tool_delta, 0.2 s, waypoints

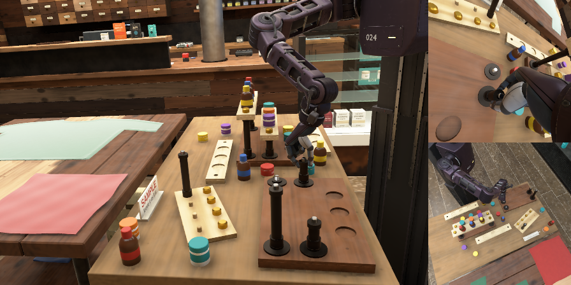R 213 394 869, 26 95 -17, -78 31 54, 11, tips 12 22 104, 13 55 105, 5 38 53, -8 36 47, -18 35 42. Base. Camera 477, -2 34 94, 100 7 0

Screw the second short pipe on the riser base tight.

R500500500500499499489t501505499i501497499m500500500r500501500l500500500
